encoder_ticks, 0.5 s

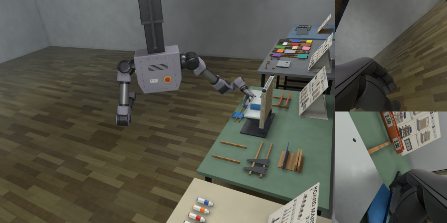R joints 11 41 50 3 -102 84, 224 -699 20, -49 21 -85, -46 -89 5, 63, tips 15 -7 124, 25 100 126, 5 43 74, -11 40 66, -27 37 59. L joints -32 9 132 0 -49 0, 350 305 84, 26 11 -96, -96 12 -24, 21, tips 15 -29 124, 22 -65 125, 5 -64 125, -11 -40 66, -27 -37 59. Torso joints 432. Base. Camera -1645 -74 1095, 87 3 -49, -3 -99 -10
2171,2512,2622,2083,892,3002,63,15,-7,124,25,100,126,5,43,74,-11,40,66,-27,37,59,1688,2153,3548,2048,1494,2047,21,15,-29,124,22,-65,125,5,-64,125,-11,-40,66,-27,-37,59,432,0,0,2048

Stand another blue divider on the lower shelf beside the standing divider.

2165,2510,2622,2084,897,3006,52,15,2,124,25,93,126,5,43,74,-11,40,66,-27,37,59,1688,2153,3548,2048,1494,2047,21,15,-29,124,22,-65,125,5,-65,125,-11,-41,66,-27,-38,59,432,0,0,2048
